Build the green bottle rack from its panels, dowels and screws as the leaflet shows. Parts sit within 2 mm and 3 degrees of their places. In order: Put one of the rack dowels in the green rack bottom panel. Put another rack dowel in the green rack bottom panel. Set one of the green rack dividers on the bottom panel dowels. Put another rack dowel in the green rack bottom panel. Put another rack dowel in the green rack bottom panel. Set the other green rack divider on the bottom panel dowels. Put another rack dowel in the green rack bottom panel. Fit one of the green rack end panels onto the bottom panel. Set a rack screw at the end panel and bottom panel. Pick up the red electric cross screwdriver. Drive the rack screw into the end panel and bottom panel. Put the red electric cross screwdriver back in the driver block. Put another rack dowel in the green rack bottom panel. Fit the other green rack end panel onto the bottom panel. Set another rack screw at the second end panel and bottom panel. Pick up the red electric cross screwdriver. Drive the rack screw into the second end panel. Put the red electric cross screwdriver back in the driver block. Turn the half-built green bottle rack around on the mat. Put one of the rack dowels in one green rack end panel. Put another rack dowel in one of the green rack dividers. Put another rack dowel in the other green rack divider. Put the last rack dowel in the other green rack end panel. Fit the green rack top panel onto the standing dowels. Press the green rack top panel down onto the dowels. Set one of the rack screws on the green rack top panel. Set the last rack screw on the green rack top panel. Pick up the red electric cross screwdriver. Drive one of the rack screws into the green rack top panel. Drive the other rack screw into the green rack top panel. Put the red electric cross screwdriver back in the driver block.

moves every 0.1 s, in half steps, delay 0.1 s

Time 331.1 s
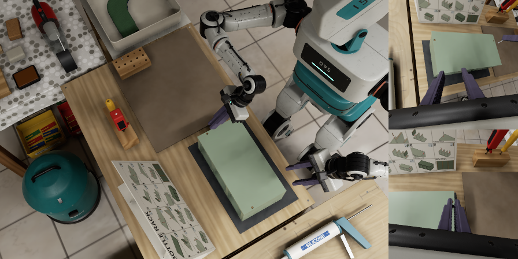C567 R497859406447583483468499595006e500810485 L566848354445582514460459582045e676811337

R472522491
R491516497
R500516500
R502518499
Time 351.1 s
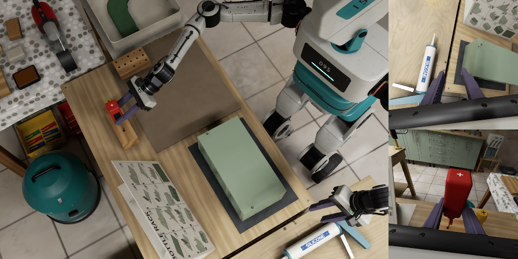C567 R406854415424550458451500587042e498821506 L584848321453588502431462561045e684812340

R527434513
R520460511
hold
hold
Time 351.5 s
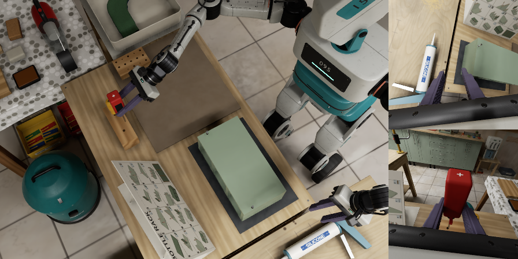C567 R410843417425550458451500587042e498815511 L584848321453588502431462561045e684812340

hold
R519496486500496500500
R541494471500492500500
R567492453501488502500
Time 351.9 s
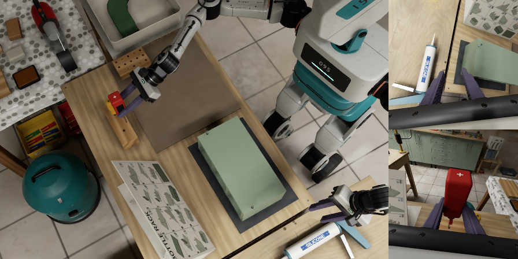C567 R413843415426550456450500586042e498815511 L583848321453588502431462561045e684812340

R588490438500482500500
R602490428500480500500
R607490424500478500500
R606490423500478500500e499488475
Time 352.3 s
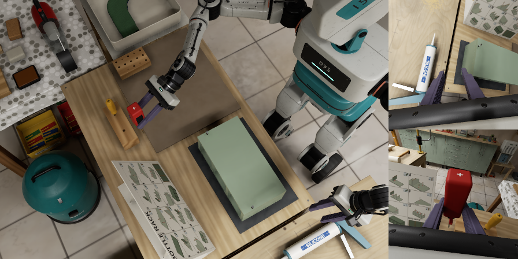C567 R433841402431550447439500579042e498815510 L584848321453588502431462561045e684812340

R607490424500478500500 Le502496501
R607490424500478500500
R607490426499478498500
R607494426501478498500
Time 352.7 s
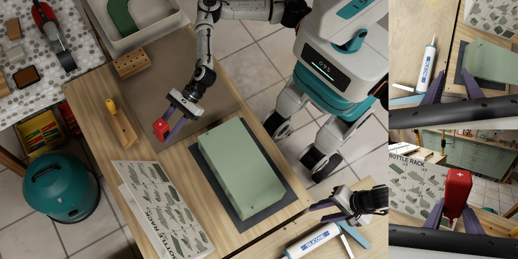C567 R456839385441550437426500568042e498812504 L584848321453588502431462561045e684811340

R609490424500478500500
R609488426500478500500
R607488426500478500500
R607490426500478500500
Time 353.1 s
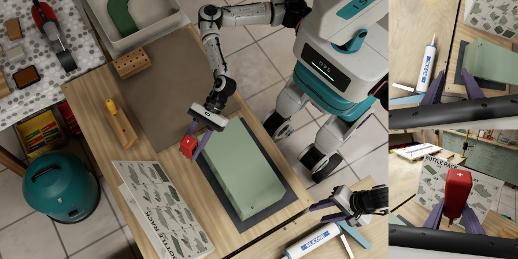C567 R480837369453551428416500555042e499811492 L584848321453588502431462561045e684811340

R607490426500478500500
R608490428500478500500
R610490428498478501500
R610488428498478501500
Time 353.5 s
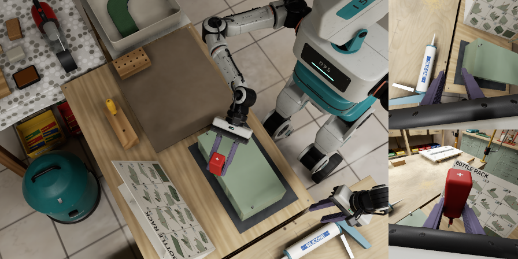C567 R504836352465552422408499540042e502809478 L584848321453588502431462561045e684811340

R608488428500478500500
R601488432500478500500
R593492439499480498500
R570492454498486499500
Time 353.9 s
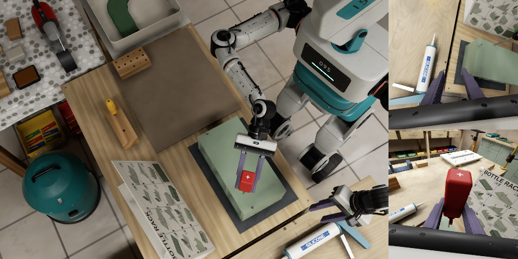C567 R527834337479552417403499525042e510808462 L584848321453588502431462561045e684811340

R546494472498492501500
R523496487
R508498498500498500500
hold
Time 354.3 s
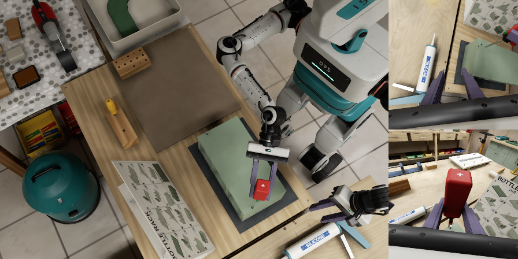C567 R536833331483551416402500520042e515808455 L584848321453588502431462561045e684811340

hold
R492504494
R486508489
R486514488
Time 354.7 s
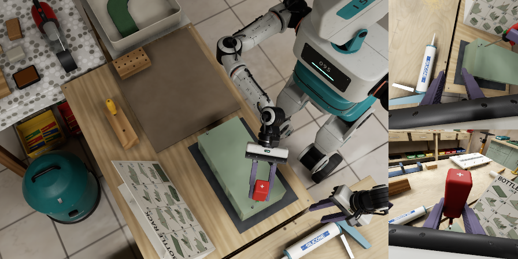C567 R535834330484552416402500519042e515808455 L584848321453588502431462561045e684811340

R489514491
R493512496498500501500
R498508499
R500508500
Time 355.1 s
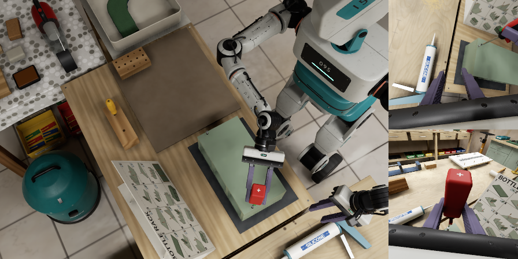C567 R533837329484551416402500519042e515810454 L584848321453588502431462561045e684811340

R502506501
R500508500502500499500
R498512499
R498516499504500499500
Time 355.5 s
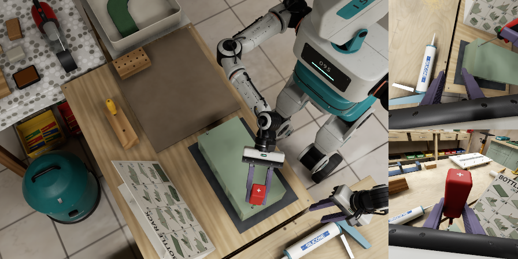C567 R533837328484551416402500519042e515811454 L584848321453588502431462561045e684811340

R499522498506500498500
R499528496
R497530497506502500500
hold
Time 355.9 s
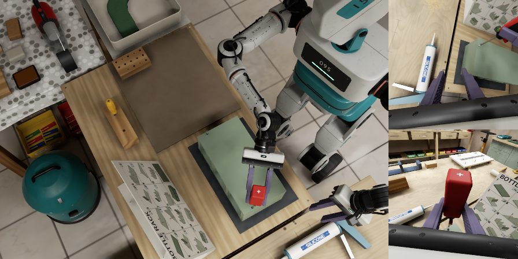C567 R533838328484552416402500518042e515811454 L584847321453588502431462561045e684811340

R498530499506502498500
hold
hold
R498528499
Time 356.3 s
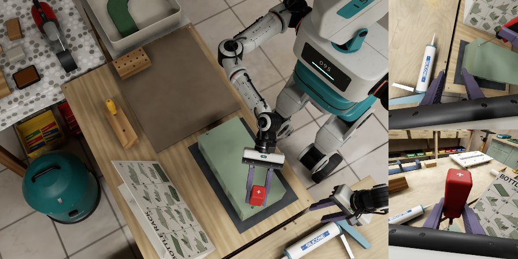C567 R533838328484552416402499519042e516811453 L584848321453588502431462561045e684811340

hold
R498528499
hold
R498528499
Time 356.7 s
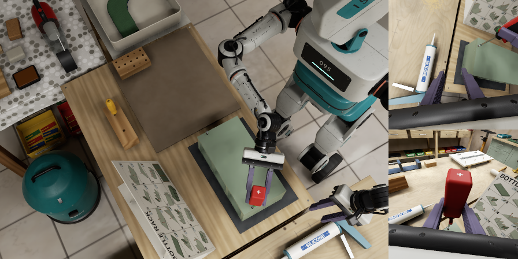C567 R533839328484553416402499519042e516811453 L584848321453588502431462561045e684811340

R498528499
R498530499
hold
R497530497
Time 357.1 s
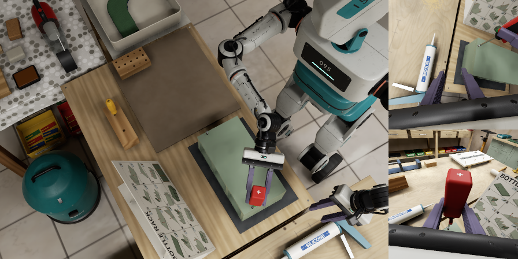C567 R533839328484552416402499518042e516811453 L584847321453588502431462561045e684811340

R497532497
hold
hold
hold
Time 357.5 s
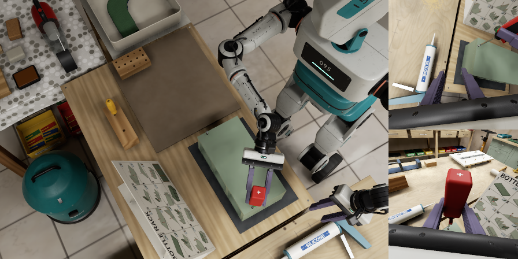C567 R533839328484553416402499518042e516811453 L584847321453588502431462561045e684811340

hold
hold
hold
hold
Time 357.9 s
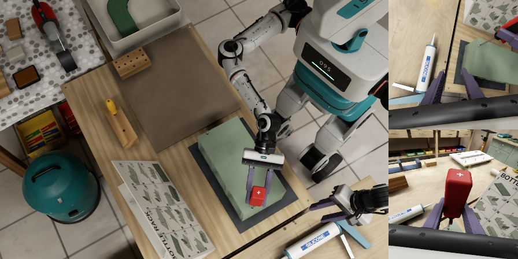C567 R533840328484553417402499518042e516811453 L584847321453588502431462561045e684811340

hold
hold
R498528499
R498530499
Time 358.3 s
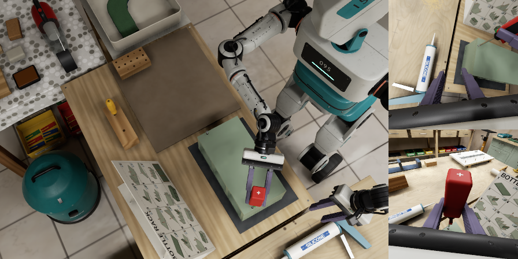C567 R533840328484553417402499518042e516811453 L584847321453588502431462561045e684811340

hold
R497532497
hold
R496534499
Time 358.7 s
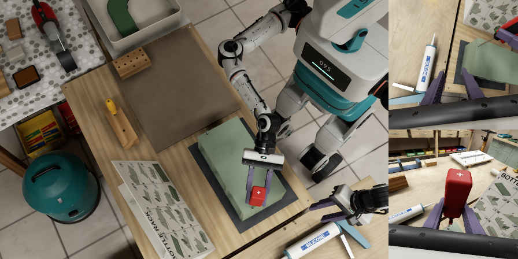C567 R533840328484553416402499518042e516812453 L584847321453588502431462561045e684811340

hold
hold
R497534497
hold
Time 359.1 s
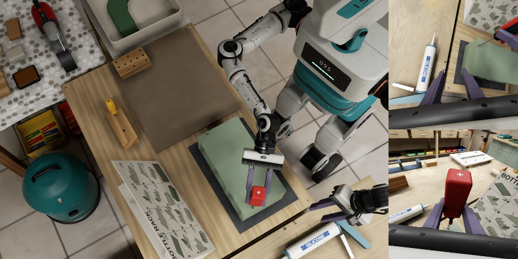C567 R533840328484552416402499518042e515812454 L584847321453588502431462561045e684811340

hold
hold
hold
hold
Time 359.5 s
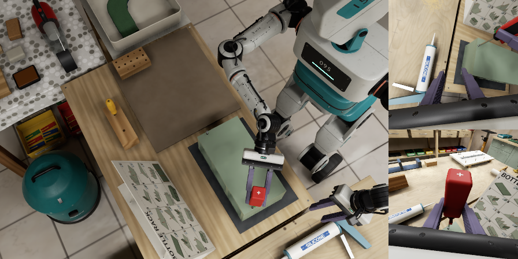C567 R533841328484552416402499518042e516812453 L584847321453588502431462561045e684811340

R495532497
hold
R496534499
hold
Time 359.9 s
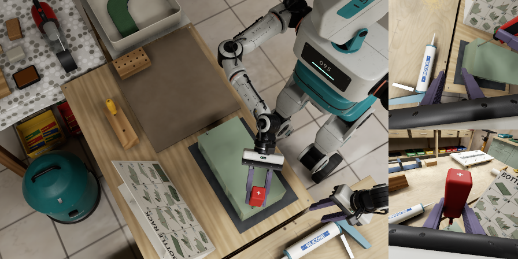C567 R533841328484553416402499518042e516812453 L584847321453588502431462561045e684811340

R497534497
hold
R495534497
hold
